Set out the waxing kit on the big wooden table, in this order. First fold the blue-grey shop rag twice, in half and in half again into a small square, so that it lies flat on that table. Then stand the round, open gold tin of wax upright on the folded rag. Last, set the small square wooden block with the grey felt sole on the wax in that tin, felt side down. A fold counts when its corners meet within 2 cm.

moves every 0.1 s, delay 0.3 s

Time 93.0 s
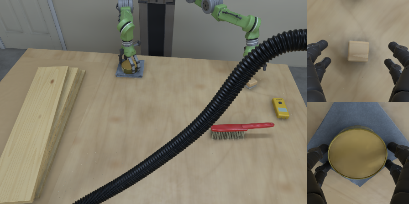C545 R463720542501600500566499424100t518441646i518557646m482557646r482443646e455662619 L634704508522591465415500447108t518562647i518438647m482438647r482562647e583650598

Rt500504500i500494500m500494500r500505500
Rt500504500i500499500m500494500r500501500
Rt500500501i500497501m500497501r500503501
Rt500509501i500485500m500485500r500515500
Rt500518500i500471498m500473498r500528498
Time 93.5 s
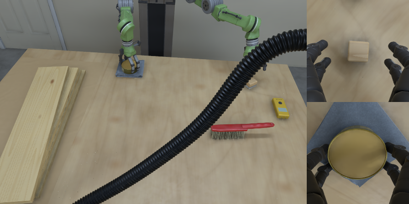C545 R463720542501600500566499424089t518446647i518551646m482549646r482448646e455662619 L634704508522591465415500447108t518562647i518438647m482438647r482562647e583650598

Rt500524499i500464496m500465495r500536496
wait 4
R499492501
R498485500500499501500
R494483496
R490489493e497488490 Le500500498
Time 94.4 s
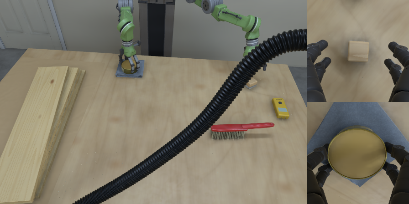C545 R463718542500600500566499425088t518446647i518551646m482549646r482448646e455662619 L634704508522591465415500447108t518562647i518438647m482438647r482562647e583650598

R489499493e496493490
R491507494e497498492
R495512497
R498511500
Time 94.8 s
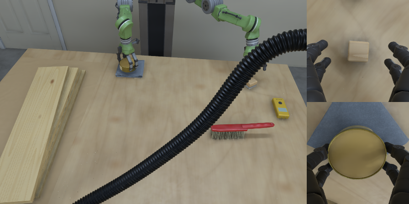C545 R460715539500600500566500425088t518446647i518551646m482549646r482448646e454658616 L634703508522591465415500447108t518562647i518438647m482438647r482562647e583650598

R499506502
R499501502
hold
hold
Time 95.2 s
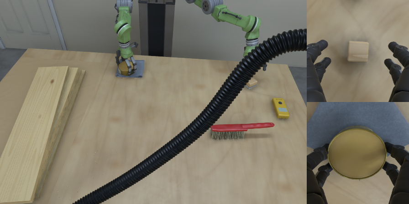C545 R459720538500600500566500425088t518446647i518551646m482549646r482448646e454659615 L634703508522591465415500447108t518562647i518438647m482438647r482562647e583650598

Rt500517500i500474498m500475498r500527498 Lt500496500i500501500m500502500r500498500
R499501502t500506500i500491500m500491500r500509500 Lt500491500i500507500m500507500r500492500
Rt500499500i500501500m500501500r500499500 Lt500488500i500511500m500511500r500488500
Rt500499500i500501500m500501500r500499500 Li500510500m500510500
Rt500498500i500501500m500501500r500498500 Lt500498501i500506501m500507501r500493501
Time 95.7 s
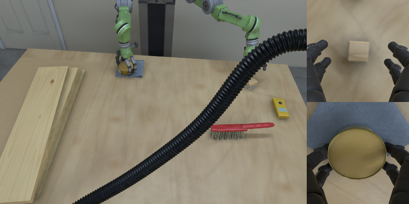C545 R459720538500600500566500425089t518446647i518551646m482549646r482448646e454660615 L634704508522591465415500447103t518559647i518440647m482440647r482560647e583650598

Rt500498500i500502500m500502500r500498500 Lt500507500i500500499m500500499r500499500
Rt500495500i500505500m500507500r500495500 Lt500503500i500501500m500501500r500499500
Rt500493500i500510500m500513500r500491500 Lt500498499i500501499m500500499
Rt500495500i500508500m500510500r500493500 Li500504500m500505500r500496500
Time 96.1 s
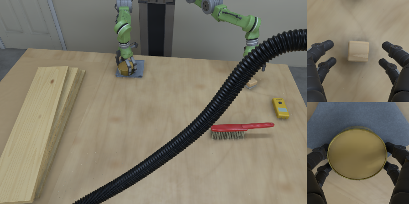C545 R459720538500600500566500425094t518444646i518554646m482552646r482445646e454660615 L634704508522591465415500447088t518553647i518449647m482450647r482550647e583650598

Rm500505500r500496500 Lt500487500i500517499m500518499r500483499
Ri500501500 Lt500497500i500503500m500503500r500497500
Lt500501500i500497500m500496500r500504500
Lt500505500
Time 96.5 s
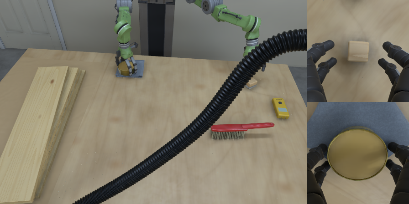C545 R459720538500600500566500425108t518438647i518562646m482563646r482438646e454660616 L634704508522591465415500447081t518549647i518453647m482454647r482546647e583650598

hold
hold
hold
hold
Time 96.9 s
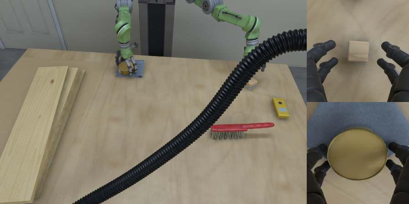C545 R459720538500600500566500425109t518437646i518562646m482563646r482438646e454660616 L634704508522591465415500447084t518550647i518451647m482451647r482549647e583650598

hold
R499498501 L499501502
R499488501 L499509501500501500500
R498477501 L498519501501503500500
R494467503 L499527501
R487463505 L499530501500501500500
R474469509 L499526502499501500500
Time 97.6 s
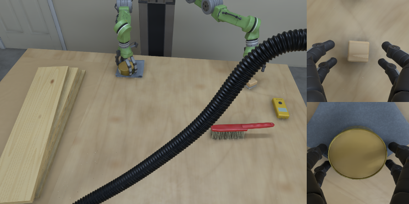C545 R459717538500600500566500425109t518437646i518562646m482563646r482438646e454658615 L634707508521591466415500448084t518550647i518451647m482451647r482549647e583652598

R460479514 L498519502
R453486516 L498510502
R451488516e482490509 Le500501498
R452489516e482492507
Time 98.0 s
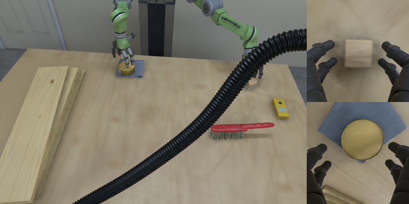C545 R451704540500600499566500425109t518437646i518562646m482563646r482438646e450653618 L634719508520592465413500450084t518550647i518451647m482451647r482549647e584655597

R453489516e482498505
R453489516
R452488516
R452489517
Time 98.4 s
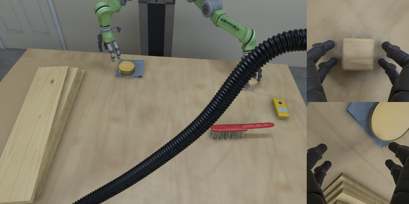C545 R430699547500600499566499425109t518437646i518562646m482563646r482438646e442651623 L634721508520591465413500450084t518550647i518451647m482451647r482549647e584656597

R452489516e481495502 L499498502
R456490515e482497500 Le500496498
R461490513e484495498
R469493511e487493499 Le500497498
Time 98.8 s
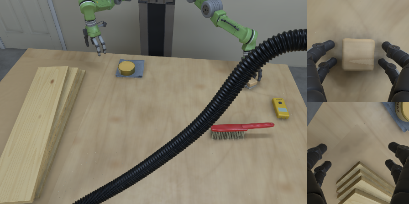C545 R408694554500600499566499425109t518437646i518562646m482563646r482438646e434648625 L634721508520591465413500450084t518550647i518451647m482451647r482549647e584656598

R478495509
R488496505
hold
hold
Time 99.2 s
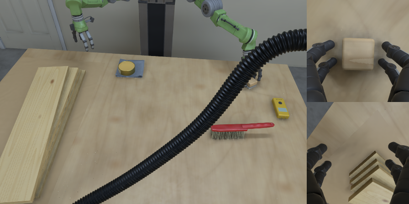C545 R395691558500600500566500425109t518437646i518562646m482563646r482438646e428646626 L634721508520592465413500450084t518550647i518451647m482451647r482549647e584655597

R500500501
hold
hold
hold
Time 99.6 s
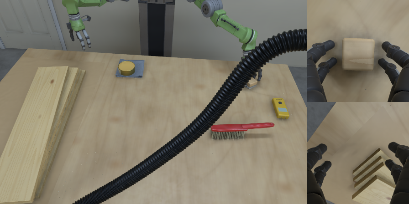C545 R393690558500600500566500425109t518437646i518562646m482563646r482438646e427646626 L634721508520591465413500450084t518550647i518451647m482451647r482549647e584655597

R500500501
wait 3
Lt500494500i500505500m500505500r500496500
hold
Lm500505500r500496500
Li500505500m500505500r500496500
Li500505500m500505500r500496500
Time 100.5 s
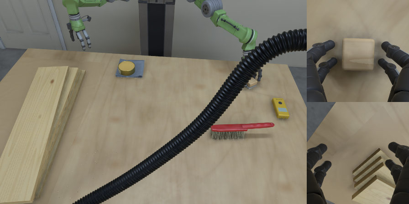C545 R393690558500600500566500425109t518437646i518562646m482563646r482438646e428646626 L634720508520591465413500450077t518546647i518454647m482454647r482547647e584655597

Lt500499500i500505500m500505500r500495500
Lt500497500i500505500m500505500r500495500
Lt500496500i500505500m500505500r500495500
Lt500495500i500505500m500505500r500495500
Lt500495500i500505500m500505500r500495500
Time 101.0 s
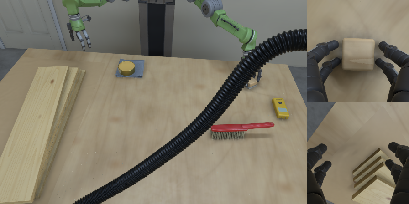C545 R393690558500600500566500425109t518437646i518562646m482563646r482438646e427646626 L634720508520591465413500450069t518544647i518459647m482459647r482542647e584655597

Lt500495500i500505500m500505500r500495500
Lt500495500i500505500m500505500r500495500
Lt500495500i500505500m500499500r500500499
Lt500499500i500501500m500501500r500499500
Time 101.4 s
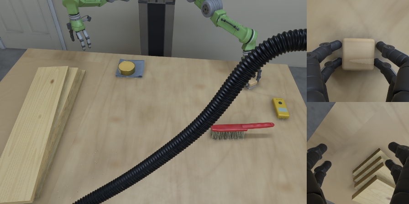C545 R393690558500600500566500425109t518437646i518562646m482563646r482438646e427646626 L634720508520591465413500450057t518538647i518465647m482464647r482537647e584655597

Lt500493499i500511498m500512498r500488498
Lt500486496i500521494m500523494r500477495
Lt500480495i500529491m500530491r500470492
Lm500527492r500472492
hold
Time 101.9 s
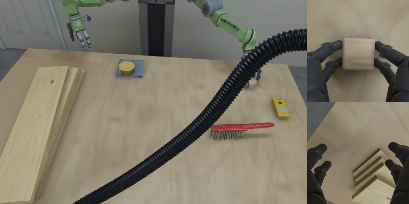C545 R393690558500600500566500425109t518437646i518562646m482563646r482438646e427646626 L634720508520591465413500450052t518535647i518467647m482467646r482535646e584655597

Lr500474493
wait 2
L499488501
L498475501
L492463502
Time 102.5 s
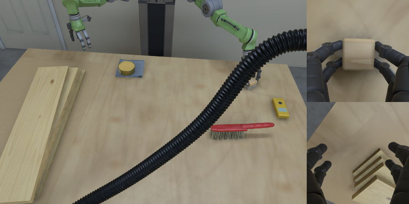C545 R393690558500600500566500425109t518437646i518562646m482563646r482438646e427646625 L634720508520592465413500450050t518534646i518468646m482467646r482534646e584655597

L482460505
L466465508500502500500
L451476510500505500500
L443488511500506500500
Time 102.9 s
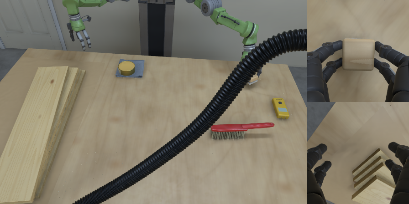C545 R393690558500600500566500425109t518437646i518562646m482563646r482438646e428646626 L629705509520591465413500450050t518534646i518468646m482467646r482534646e581654599

L441495511500506500500
L440498511501506501500
L440498511501506501500
L441499511500506500500
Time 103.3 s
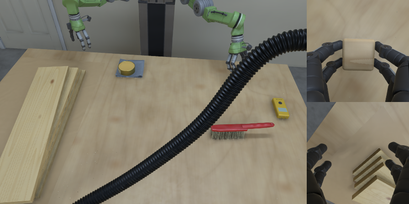C545 R393690558500600500566500425109t518437646i518562646m482563646r482438646e427646625 L608701513518591463410500457050t518534646i518468646m482467646r482534646e570660607

L441499512500505500500
L441498512501505501500
L441498511501506501500
L441499511500506501500
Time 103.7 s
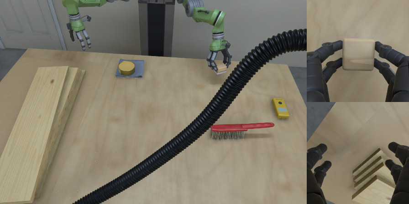C545 R393690558500600500566500425109t518437646i518562646m482563646r482438646e428646625 L580700518515591461406501465050t518534646i518468646m482467646r482534646e558664614

L441499511500506501500
L441499511500506501500
L441499511501506500500
L441499512501506500500e481502504
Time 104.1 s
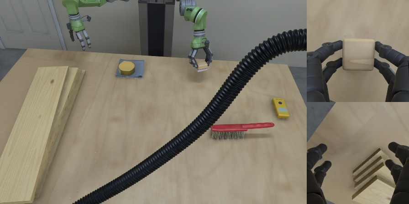C545 R393691558500600500566500425109t518437646i518562646m482563646r482438646e427646625 L558700521512591461404500472050t518534646i518468646m482467646r482534646e550666620

L442498512500505501500e482503503
L443498511500505501500
L443498511500506501500
L443499511500506501500
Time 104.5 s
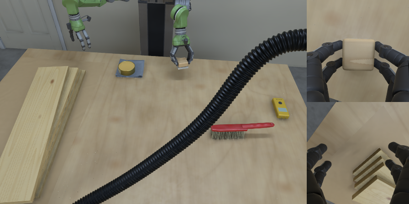C545 R393691558500600500566500425109t518437646i518562646m482563646r482438646e427646625 L532700526509591460402501480050t518534646i518468646m482467646r482534646e541667623

L443498511500506501500
L442498511500506500500
L443498511500505500500
L443498512500505501500
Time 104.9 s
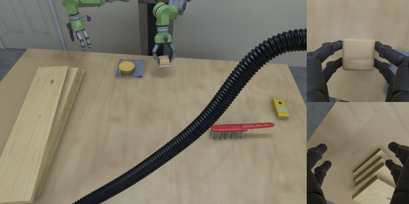C545 R393691558500600500566500425109t518437646i518562646m482563646r482438646e427646625 L504699531505591459401501489050t518534646i518468646m482467646r482534646e533665624

L443498512500506501500
L443498511500506501500
L445499511500506501500
L452505510500505501500
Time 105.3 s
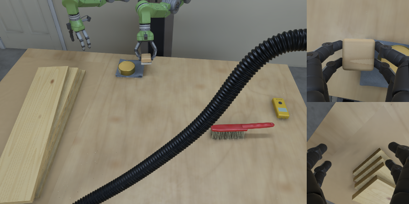C545 R393691558500600500566500425109t518437646i518562646m482563646r482438646e427646625 L479699535502591459400501497050t518534646i518468646m482467646r482534646e523661622

L463511508500504501500
L479516505
L492518503
L499511502
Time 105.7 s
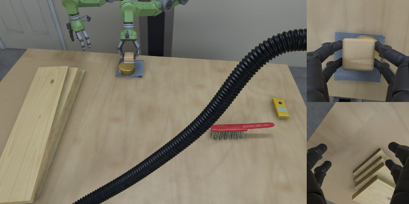C545 R393691558500600500566500425109t518437646i518562646m482563646r482438646e428646625 L460702539499592460400501504050t518534646i518468646m482468646r482534646e513658620

L501503501
hold
L501499501
hold
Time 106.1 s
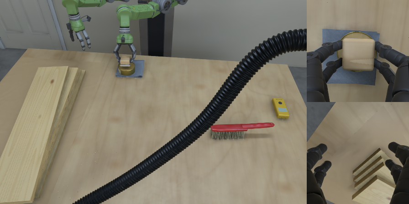C545 R393691558500600500566500425109t518437646i518562646m482563646r482438646e428646625 L458706539499591460400500504050t518534646i518468646m482467646r482534646e512660620

hold
L503499501
hold
hold
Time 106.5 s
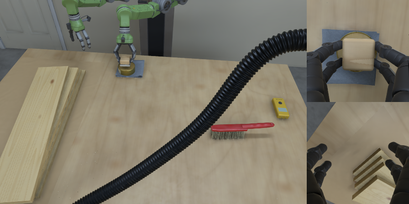C545 R393691558500600500566500425109t518437646i518562646m482563646r482438646e428646625 L458706539499591460400500504050t518534646i518468646m482467646r482534646e512660620

hold
L503504502500501500500
L504510503
L503511502
Re499499498 L502509502e500508500
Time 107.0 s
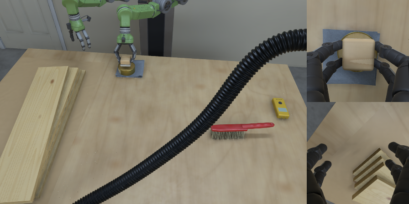C545 R393691558500600500566500425109t518437646i518562646m482563646r482438646e428646625 L459707539498591460400500504050t518534646i518468646m482467646r482534646e512660621

hold
hold
L502501501
hold
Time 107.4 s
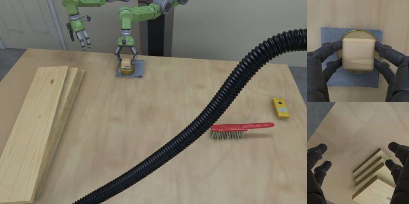C545 R393691558500600500566500425109t518437646i518562646m482563646r482438646e428646625 L459711539498591459400500505050t518534646i518468646m482467646r482534646e513663621

Lt500486496i500521494m500520495r500480496
Lt500495499i500507499m500507499r500493499
Lt500501500i500499500m500499500r500501500
Lt500501500i500499500m500499500r500501500
Lt500502500i500498500m500498500r500502500
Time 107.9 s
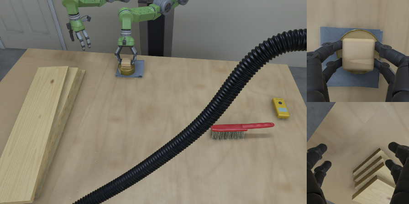C545 R393691558500600500566500425109t518437646i518562646m482563646r482438646e428646625 L459711539498591460400500505051t518534646i518468646m482467646r482534646e513663621

Lt500502500i500498500m500498500r500502500
L501501501t500506500i500493500m500494500r500505500
Lt500507500i500492500m500491500r500507500
Lt500505500
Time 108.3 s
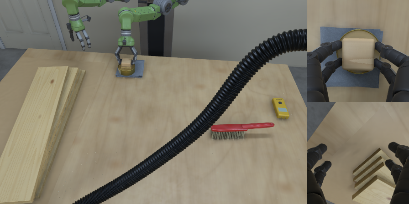C545 R393691558500600500566500425109t518437646i518562646m482563646r482438646e428646625 L459711539498592460400500505056t518537646i518465647m482464646r482538646e513663621

Lm500496500r500503500
L501497501
L501487501r500499500
L502475501
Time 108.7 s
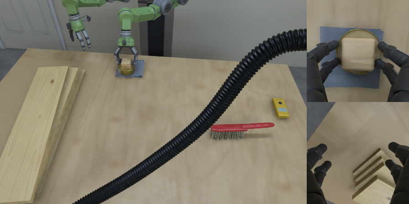C545 R393691558500600500566500425109t518437646i518562646m482563646r482438646e428646625 L459711539498592460400500505069t518543646i518458647m482457646r482544646e513663621

L506464501
L514460502
L528462503
L540469503
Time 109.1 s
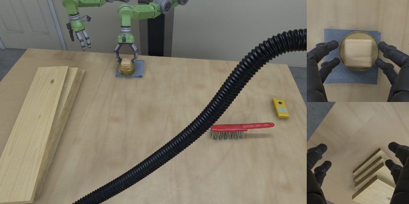C545 R393691558500600500566500425109t518437646i518562646m482563646r482438646e428646625 L461700539498591459400500505070t518543646i518457647m482457646r482543646e513660621

L543476503
L540480503
L532484503
L523489502
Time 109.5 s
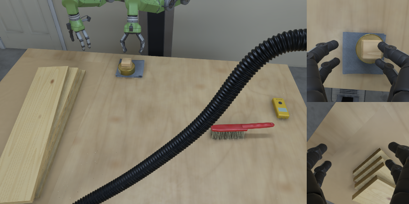C545 R393690558500600500566500425109t518437646i518562646m482563646r482438646e428646625 L476687540498591459400500505070t518543646i518457647m482457646r482543646e520657623

L513494502
hold
hold
hold
